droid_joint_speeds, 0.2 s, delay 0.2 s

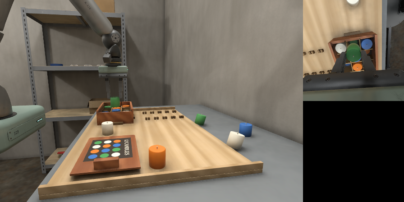R joints -7 18 14 122 -6 41 -60, 431 132 926, 0 0 -100, -100 9 0, 37. Torso joints 496. Base. Camera 472 -553 1013, 16 97 -16, 99 -17 -1

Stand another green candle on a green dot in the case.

[-0.02, 0.08, -0.01, 0.02, -0.03, -0.09, 0.03, 1.00, 0.000, 0.000, 0.000, 0.00]
